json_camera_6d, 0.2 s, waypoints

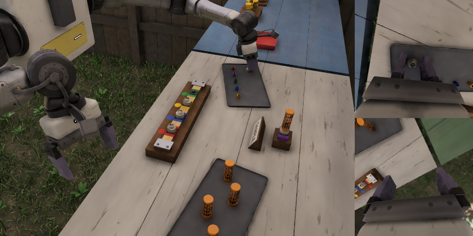R -172 73 583, 23 87 44, -66 47 -58, 94. L 301 -215 1199, 32 76 57, -13 63 -77, 34. Camera 628, 0 -78 -63
{"right": {"position": [-0.172, 0.073, 0.583], "rotation": [0.713, 0.156, -0.683, -0.661, 0.473, -0.582], "gripper": 0.094}, "left": {"position": [0.301, -0.215, 1.199], "rotation": [0.940, -0.170, -0.297, -0.129, 0.627, -0.769], "gripper": 0.034}}

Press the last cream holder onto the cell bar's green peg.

{"right": {"position": [-0.172, 0.073, 0.583], "rotation": [0.713, 0.156, -0.684, -0.661, 0.474, -0.582], "gripper": 0.094}, "left": {"position": [0.301, -0.213, 1.200], "rotation": [0.939, -0.171, -0.297, -0.129, 0.627, -0.768], "gripper": 0.027}}
